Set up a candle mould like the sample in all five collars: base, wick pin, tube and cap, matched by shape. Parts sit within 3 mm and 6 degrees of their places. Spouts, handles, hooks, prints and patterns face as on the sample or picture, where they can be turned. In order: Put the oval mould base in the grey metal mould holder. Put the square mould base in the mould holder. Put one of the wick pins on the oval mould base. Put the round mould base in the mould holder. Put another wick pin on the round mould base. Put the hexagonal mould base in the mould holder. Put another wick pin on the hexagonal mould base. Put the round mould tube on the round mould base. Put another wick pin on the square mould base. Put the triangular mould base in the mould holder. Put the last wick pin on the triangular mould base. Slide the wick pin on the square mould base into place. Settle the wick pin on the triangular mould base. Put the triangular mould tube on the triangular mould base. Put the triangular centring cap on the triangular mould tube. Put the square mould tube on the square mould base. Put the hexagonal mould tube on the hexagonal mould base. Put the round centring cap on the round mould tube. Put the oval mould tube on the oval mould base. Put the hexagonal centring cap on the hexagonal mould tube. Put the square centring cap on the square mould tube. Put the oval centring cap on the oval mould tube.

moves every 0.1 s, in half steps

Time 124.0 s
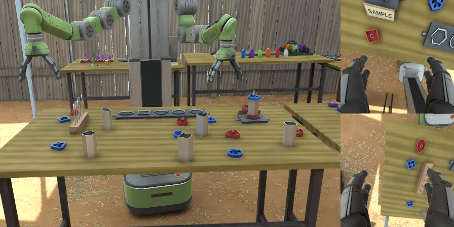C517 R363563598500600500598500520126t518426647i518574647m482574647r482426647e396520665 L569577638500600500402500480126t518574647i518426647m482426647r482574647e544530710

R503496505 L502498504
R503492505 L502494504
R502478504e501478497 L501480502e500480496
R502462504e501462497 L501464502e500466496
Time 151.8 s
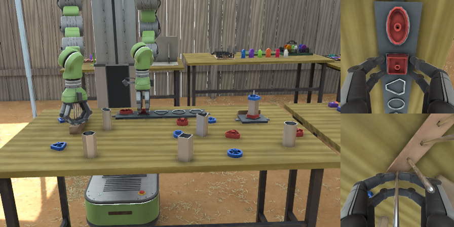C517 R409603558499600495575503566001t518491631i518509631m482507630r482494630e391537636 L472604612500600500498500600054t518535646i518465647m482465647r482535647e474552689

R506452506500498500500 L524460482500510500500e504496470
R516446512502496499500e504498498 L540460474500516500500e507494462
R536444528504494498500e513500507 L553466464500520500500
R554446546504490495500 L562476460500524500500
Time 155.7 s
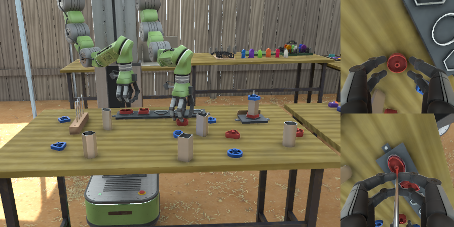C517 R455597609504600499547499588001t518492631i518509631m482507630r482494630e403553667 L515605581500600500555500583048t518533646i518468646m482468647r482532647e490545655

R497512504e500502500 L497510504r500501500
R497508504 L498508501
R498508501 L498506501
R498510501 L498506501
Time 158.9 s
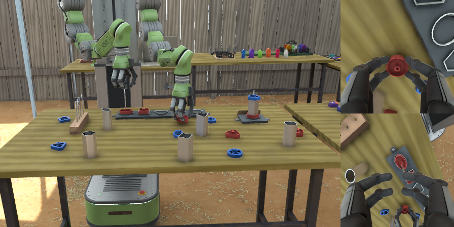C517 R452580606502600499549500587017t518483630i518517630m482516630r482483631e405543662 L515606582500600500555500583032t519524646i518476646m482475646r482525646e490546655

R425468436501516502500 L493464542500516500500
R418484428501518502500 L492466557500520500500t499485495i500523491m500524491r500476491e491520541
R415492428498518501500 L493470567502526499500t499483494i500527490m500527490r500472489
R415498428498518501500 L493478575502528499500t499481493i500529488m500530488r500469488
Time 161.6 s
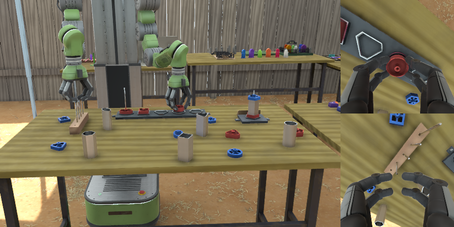C517 R409584567499600497575503566017t518483630i518517630m482516630r482483631e390540642 L512604613500600500585500553032t519524646i518476646m482476646r482525646e482557683

R498548501 L499510503
R496552502499500498500 L499510503i501522492m501522492r501477492
R495554503 L499508503i501522492m501522492r501477492
R496550502 Li501522492m501522492r501477492
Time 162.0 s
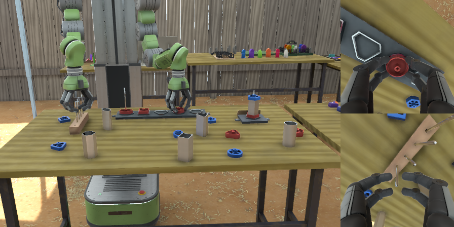C517 R409595567499600496575503566017t518483630i518517630m482516630r482483631e390544644 L512606613500600500585500553032t519524646i518476646m482476646r482525646e482557684

R498546501 L498500501i501522492m501522492r501477492
R498540501 Li501522492m501522492r501477492
R498534501 Li501522492m501522492r501477492
R496524502 Lt499485495i501523491m501523491r501475491
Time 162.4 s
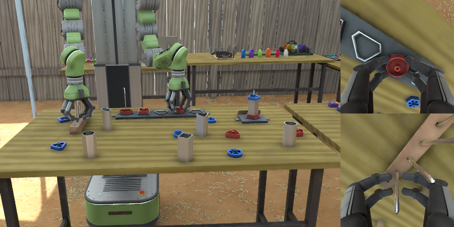C517 R409604567500600496575503566017t518483630i518517630m482516630r482483631e390546644 L512606613500600500585500553032t519524646i518476646m482476646r482525646e482557683

R497516504 Lt499486495i502522492m502522492r502477492
Lt499484494i502525490m502525490r502474490
Lt499485495i502523492m502523492r502475491
Lt499483494i502526490m502526490r502472489
Lt499485495i502523492m502523492r502475491
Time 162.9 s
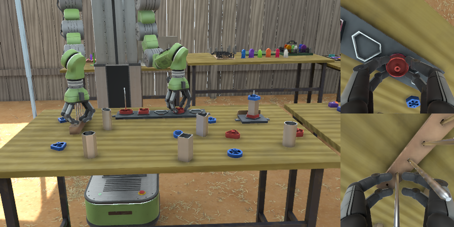C517 R408606567500600496575503566017t518483630i518517630m482516630r482483631e389546645 L512606613500600500585500553031t519524646i518476646m482476646r482525646e482557683

Lt499486495i502521492m502522492r502477492
Lt499484494i502525490m502525490r502474490
Lt499482493i502528489m502528489r502471488
Lt499480492i502531487m502531487r502468486
Rt500504500i500497500m500498500r500503500 Lt499484495i501524491m501524491r501475491
R498500501t500506500i500495500m500495500r500505500 L499498503t500495499i500508498m500508498r500491498
R499500503502500499500 Lt500501500i500499500m500499500r500501500
R499500503t500504500i500495500m500495500r500505500 Lt500501500i500499500m500499500r500501500
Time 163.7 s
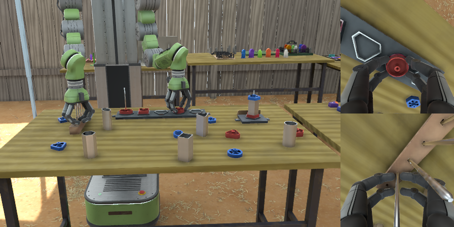C517 R408606567500600497575502566009t518488630i518513630m482513630r482487631e389546644 L512606613500600500585500553034t519525646i518475646m482475646r482526646e482557684

Rt500503500i500495500m500495500r500505500 Lt500502500i500499500m500499500r500502500
Rt500503500i500495500m500495500r500505500 L498498501t500502500i500498500m500498500r500502500
Rt500503500i500495500m500495500r500505500 Lt500506500i500494500m500494500r500505500
Rt500499500i500501500m500495500r500505500 Lt499507500i500492500m500493500r500506500
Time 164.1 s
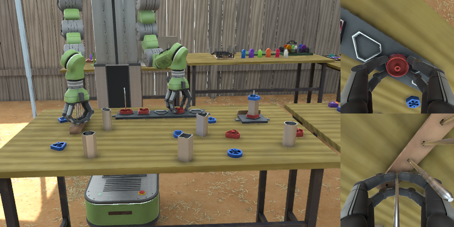C517 R408606567500600497575502566002t518491631i518509631m482507631r482493631e389546644 L512606613500600500585500553042t519530646i518471646m482470646r482530646e482557683

R498498501t500500499i500497498m500499499r500502499 Lt499505500i500494500
R498490501r500501498 L499496503i500497500m500498500r500502500
R499480503t500503499i500495498m500498498r500502498 L500492500
R499470503i500496499 L501482497
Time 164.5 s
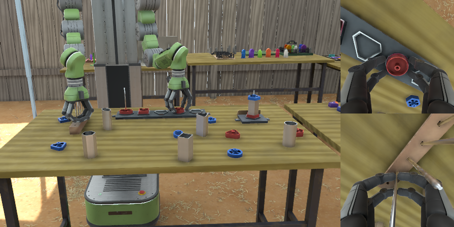C517 R408604567500600497575502566001t518491631i518508630m482507630r482493630e389546644 L512605613500600500585500553050t518533646i518467646m482467646r482533646e482557683

R499466503i500497499 L502474492
R503456505 L508468485
R509446509500498500500 L513466473
R525438521501494497500 L516468462
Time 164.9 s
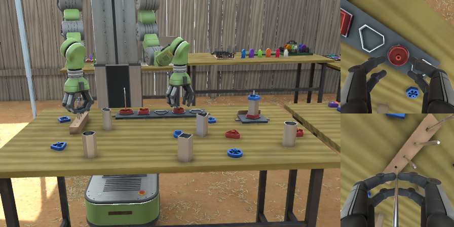C517 R410594568500600496574502567001t518491631i518508631m482507630r482493630e390545644 L514599608500600500585500553050t518533646i518467646m482467646r482533646e484555679

R540438540503490496500 L518472454
R552442558503486496500 L520478453
R558450573504484498500 L518484458500500500500
R557462588504482498500 L515492465
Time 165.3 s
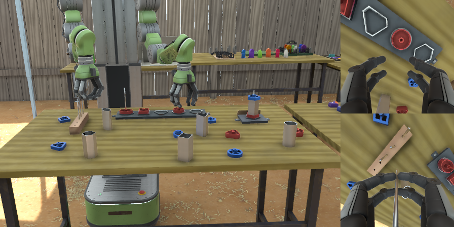C517 R419584578503600497569500573001t518491631i518508631m482507630r482493630e393545650 L517596600500600500585500553050t518533646i518467646m482467646r482533646e488550669

R549474599502480499500 L513498473
R539482606502480499500 L507502483
R528486610503480501500 L503502489
R518488613503480501500
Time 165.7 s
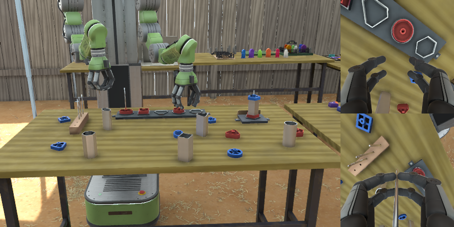C517 R429580601503600498557500582001t518491631i518508631m482507630r482493630e394547664 L520597595500600500585500553050t518533646i518467646m482467646r482533646e490549665

R512490614500480500500 L500500500
R506492613500480500500 L498498501
R503496610503482501500
R499504598503484501500
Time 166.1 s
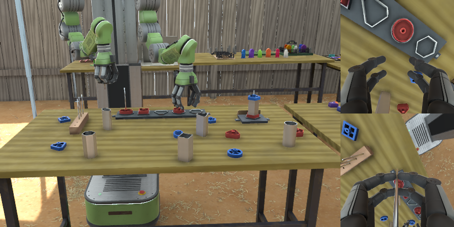C517 R430578623503600498546501589001t518491631i518508631m482507630r482493630e388546681 L520597595500600500585500553050t518533646i518467646m482467646r482533646e490549665

R497512583503486501500
R497518558503490501500
R498518535503494501500
R498514517
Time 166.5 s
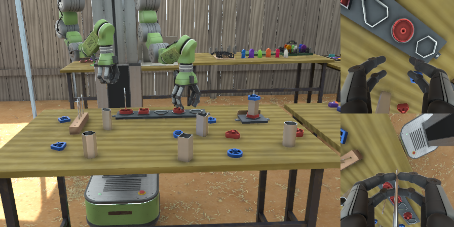C517 R430581634503600499540500592001t518491631i518508631m482507630r482493630e383548689 L520597595500600500585500553050t518533646i518467646m482467646r482533646e490549664

R499508510500498500500
R500502504500498500500
R499500503
hold
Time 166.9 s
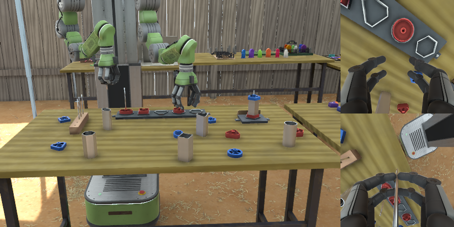C517 R431582634503600499539500592001t518491631i518508631m482507630r482493630e383549690 L520597595500600500585500553050t518533646i518467646m482467646r482533646e490549665

hold
B500501499
B501506497
B501513495
B502521492
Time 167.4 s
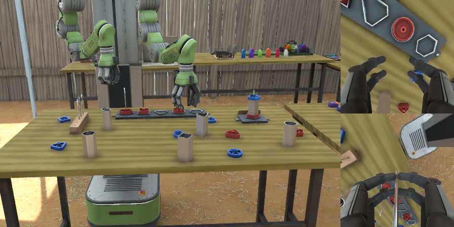C517 R431582634503600499540500592001t518491631i518508631m482507630r482493630e385549690 L520596594500600500585500552050t518533646i518467646m482467646r482533646e492549664

B503528489
B504535486
B504541484
B505547482
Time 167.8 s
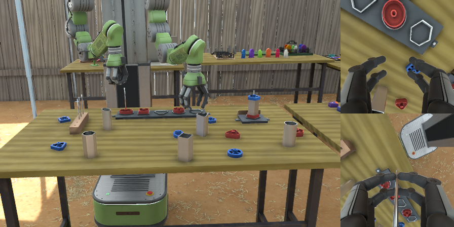C517 R442582633503600499543500590001t518491631i518508631m482507630r482493630e397549690 L529596589500600500587500549050t518533646i518467646m482467646r482533646e503549660

B506552480
B507556478
B507559476
B507562475
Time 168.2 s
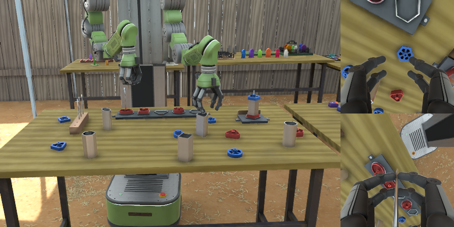C517 R457582630503600498548500588001t518491631i518508631m482507630r482493630e418549690 L542596582500600500590500544050t518533646i518467646m482467646r482533646e522549653

B507564474
B508565474
B508566474
B508566474
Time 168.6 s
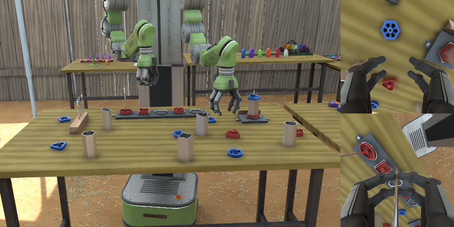C517 R480582624503600498555500583001t518491631i518508631m482507630r482493630e443549687 L560596569500600500593500537050t518533646i518467646m482467646r482533646e543549643

B507564474
B507562475
B507559477
B506556478
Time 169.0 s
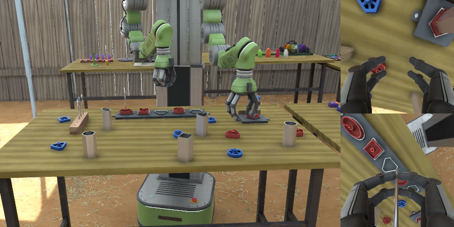C517 R499582618502600498561500579001t518491631i518508631m482507630r482493630e466549684 L575597557500600500595500530050t518533646i518467646m482467646r482533646e564549632

B506551480
B505547481
B505541484
B503534486
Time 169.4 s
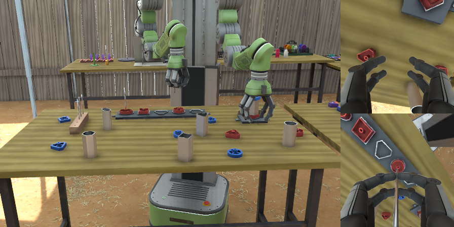C517 R511582613502600498565500576001t518491631i518508631m482507630r482493630e484549680 L585597548500600500597500525050t518533646i518467646m482467646r482533646e578549623

B503528489
B502521491
B501514495
B500507497
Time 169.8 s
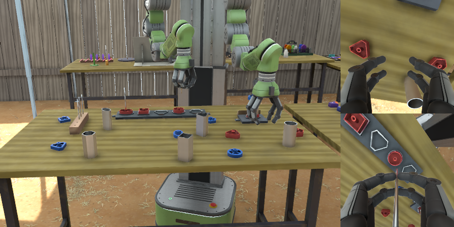C517 R519582609502600498567500574001t518491631i518508631m482507630r482493630e492549678 L590597543500600500598500522050t518533646i518467646m482467646r482533646e585549619

hold
hold
hold
hold
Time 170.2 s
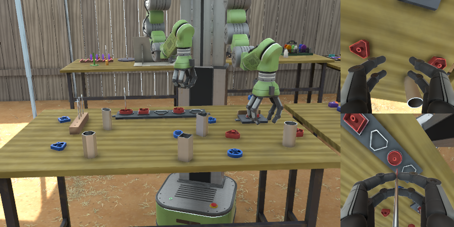C517 R519582609503600498567500574001t518491631i518508631m482507630r482493630e493549677 L590596543500600500598500522050t518533646i518467646m482467646r482533646e585549618

hold
R496500502 L505494502t500499500i500501500m500501500r500499500
R490502503 L511488503t500498500i500504500m500504500r500496500
R484512504e495504507 L529484507500502500500t500493499i500511498m500511498r500489498
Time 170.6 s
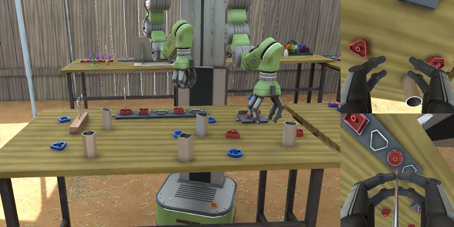C517 R519582609502600498567500574001t518491631i518508631m482507630r482493630e492549678 L592596542500600500598500522048t518532646i518468646m482468646r482532646e586548618

R484526504e494506510 L548486508500504500500t500499500i500502500m500503500r500497500
R488536504e495508512 L571494509500506500500i500498501m500498501r500502501
R494538501500502500500e496512509 L584504509500506500500t500503501e517502498
R498530501 L593514509500506500500
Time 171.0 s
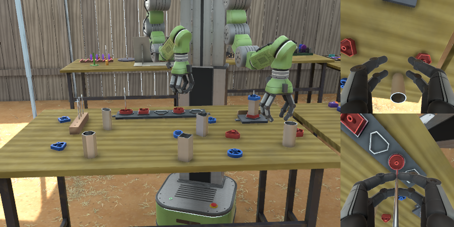C517 R516589609502600498567500574001t518491631i518508631m482507630r482493630e491551680 L605595544500600500598500518045t518531646i518470647m482470647r482530647e591548618

R498522501 L592522510500506500500r500502500
R499512503 L578528510500506500500
L559528509499504498500
R497500504 L538522507
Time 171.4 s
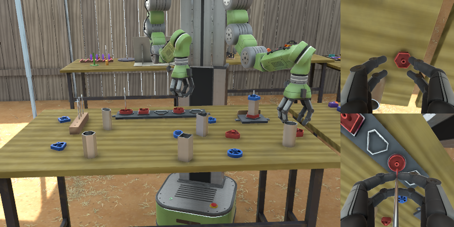C517 R516592609502600498568500573001t518491631i518508631m482507630r482493630e491553680 L621600545499600500599501515047t518532647i518469647m482469647r482532647e597549617

L521518505499502498500
L509510504
L502504504
hold
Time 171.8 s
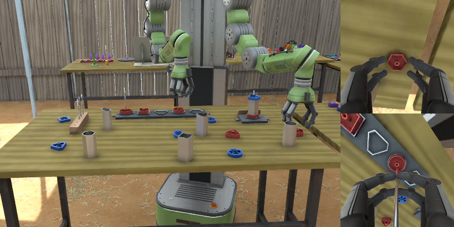C517 R516592609502600498568500573001t518491631i518508631m482507630r482493630e491553681 L624603545499600500599500514047t518532647i518469647m482469647r482532647e598550617

hold
L498498501
hold
hold
L499498503
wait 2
R497508504499500498500e497496506 L499502503e498488501
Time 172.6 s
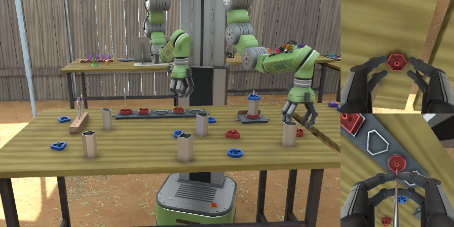C517 R516592609503600498568500574001t518491631i518508631m482507630r482493630e491553681 L624603545500600500599500514047t518532647i518469647m482469647r482532647e598550617

R495518507e497494506 L497504504e499492503
R495524507 L497506504499502498500
R497526506497500499500 L497510504
R496520502 L498508501
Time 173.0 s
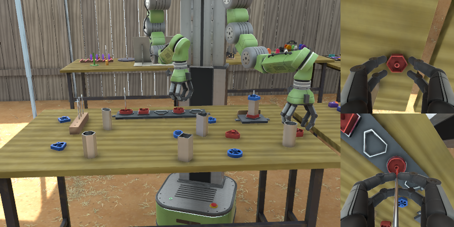C517 R515597610503600497568500573001t518491631i518508631m482507630r482493630e490553683 L624605546500600500599500513047t518532647i518469647m482469647r482532647e598550618

R498514501 L498510501
R499510503 L499510503
R499510503 L499510503
R499510503 L499506503
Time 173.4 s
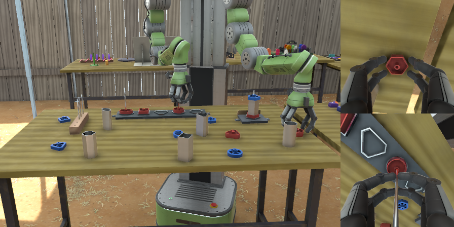C517 R515600610503600497568500573001t518491631i518508631m482507630r482493630e490555684 L624608545500600500599500513047t518532647i518469647m482469647r482532647e598550618

R499510503 L499504503
R499512503 L499502503
R497516504 L499502503
R497520504
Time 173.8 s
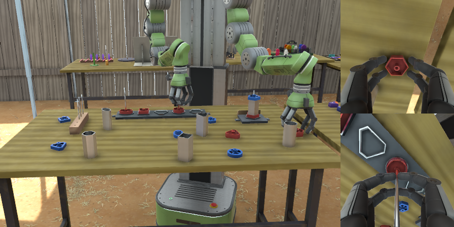C517 R515602610503600497568500574001t518491630i518508631m482507630r482493630e490555684 L624609546500600500599500513047t518532647i518469647m482469647r482532647e598550618

R497520504
R499514503
hold
R497504504
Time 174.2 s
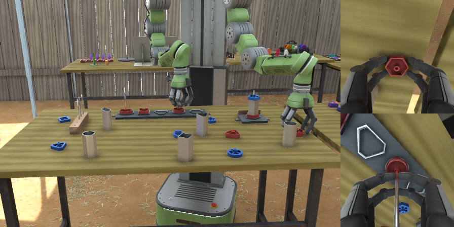C517 R516603610503600497568500573001t518491630i518508630m482507630r482493630e490556684 L624609546500600500599500513047t518532647i518469647m482469647r482532647e598550618

R497498504
R497498504 L498498501
hold
hold
hold
